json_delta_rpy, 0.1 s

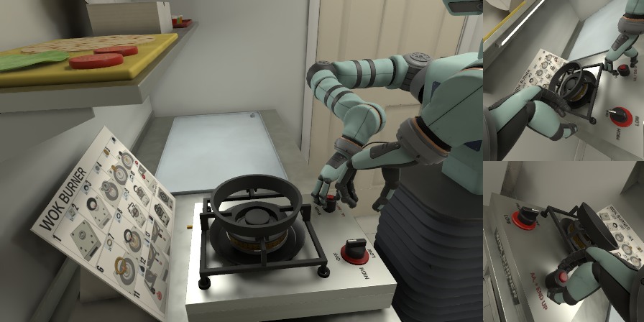R 458 101 110, -1 0 -100, 92 39 -1, 36, tips 13 15 104, 20 63 105, 6 64 105. L 497 309 256, 0 0 -100, -82 57 0, 22, tips 13 -22 104, 20 -56 105, 5 -56 105. Base. Camera 721 668 537, -8 -88 -47, -99 12 -4

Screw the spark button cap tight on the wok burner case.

{"right": {"position": {"x": -0.1, "y": -0.7, "z": 0.8}, "rotation": {"roll": 0.0, "pitch": 0.3, "yaw": 11.8}}, "left": {"position": {"x": -0.1, "y": 0.3, "z": -0.1}, "grip": 0.26}}
